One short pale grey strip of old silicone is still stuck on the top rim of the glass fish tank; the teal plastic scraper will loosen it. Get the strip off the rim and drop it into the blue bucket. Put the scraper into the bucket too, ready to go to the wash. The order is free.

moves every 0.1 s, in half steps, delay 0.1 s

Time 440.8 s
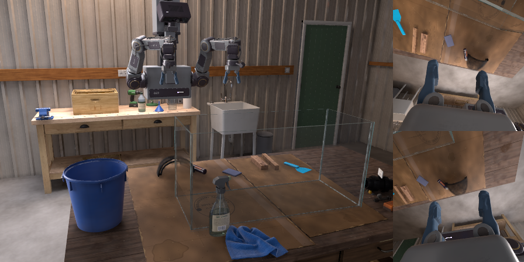C515 R462553684500600500404500471072e418499725 L550553702500600500404500470072e518499755

hold
B501503501
B504509502
B508519505
B512529507
B515538510
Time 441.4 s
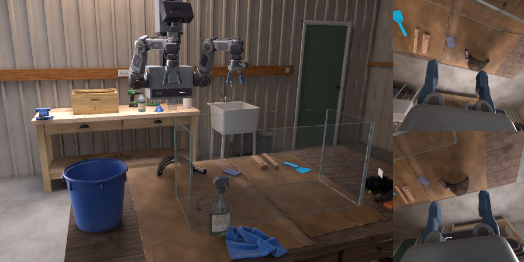C515 R468553684500600500405500470072e423499725 L556553702500600500405500469072e522499755

B518545512
B521551513
B523556514
B524561516
B525563517
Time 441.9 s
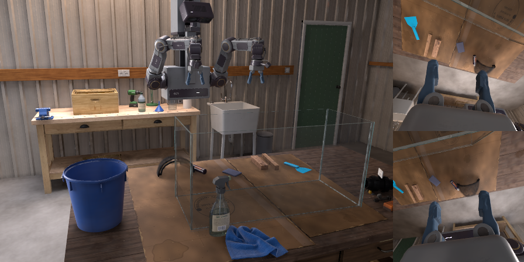C515 R497553683500600500406500466072e452499722 L584553705500600500406500466072e550499756

B525564516
B525563516
B524561516
B523557515
B521552513
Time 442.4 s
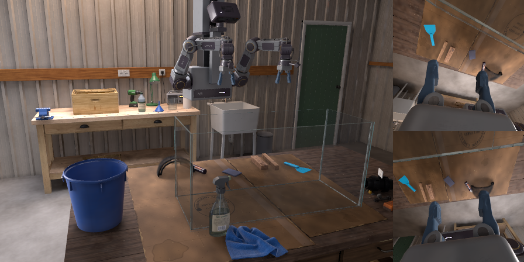C515 R544553684500600500409500460072e492499720 L629553712500600500409500459072e588499760

B518546512
B515539510
B512530508
B509521506
B505512503
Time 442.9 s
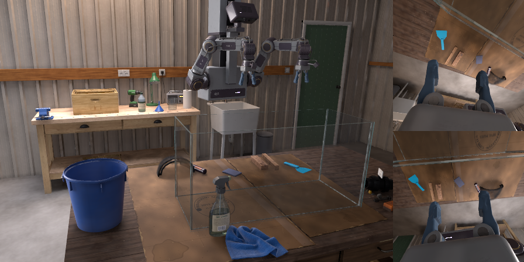C515 R571553686500600500410500456072e519499720 L655552717500600500410500456072e614499764

hold
hold
hold
hold
hold
L501512504
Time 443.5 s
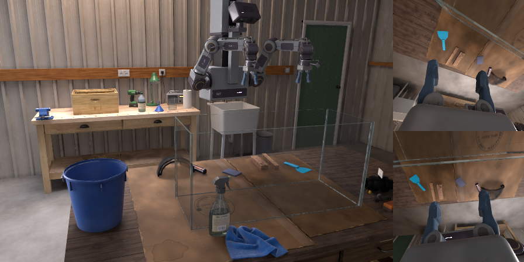C515 R573553686500600500410500456072e523499720 L656553717500600500410500456072e617499765

L502528510498498498500
L504556520493498497500
L508580529491496496500
L509602537489494494500
L513614544486494493500
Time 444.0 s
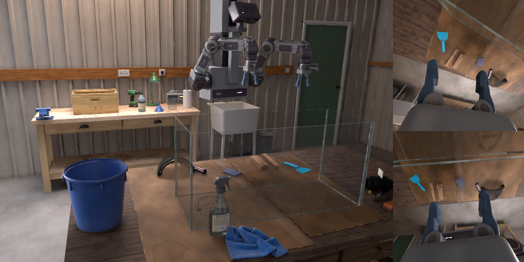C515 R573553686500600500410500456072e523499720 L657558719500600498411500455072e611500761

L514624548486492491500e462522463
L514628550486492489500e488514480
L514630552486492489500e513506495
L512632553486494491500e537506501
L512632553488494490500e553518492
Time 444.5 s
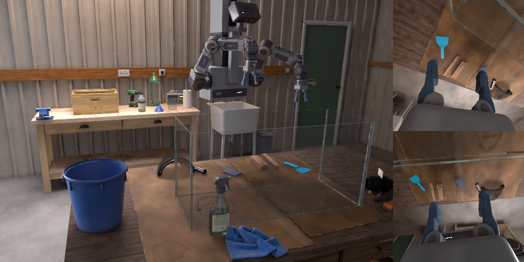C515 R573553686500600500410500456072e523499720 L660585729506599487413499450072e606504754

L510632551488494490500
L512632551488492490500
L512632551486492489486
L512632551486492489500
L510632551486494491500
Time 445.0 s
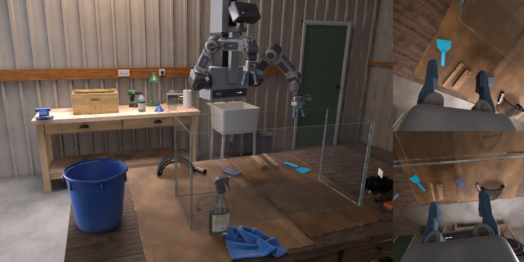C515 R573553686500600500410500456072e523499720 L662609738512597480415499447072e619511751

L510632551486492491500
L512632551486492491500
L512632551486492491500
L512632551486492491500
L512632551486492489500e574646524
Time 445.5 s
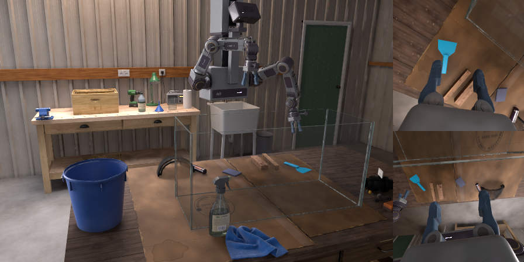C515 R573553686500600500410500456072e523499720 L665638749520593471418500443058e639531748

L512632551486492489500e560648533
L514632548486492489500e545650540
L513630546486492491500e530648547
L509624537486492491500
L505618527488494492500
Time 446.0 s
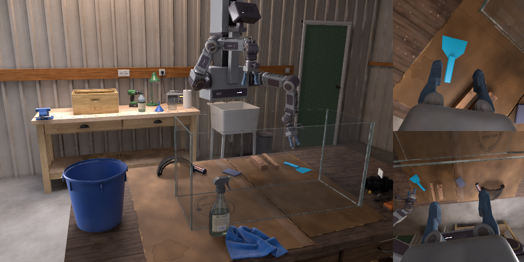C515 R573552686500600500410500456072e523499720 L668665758529589463420501439058e650561754

L503610516
L502598508495496497500
L501576504
L500554502
L502532500
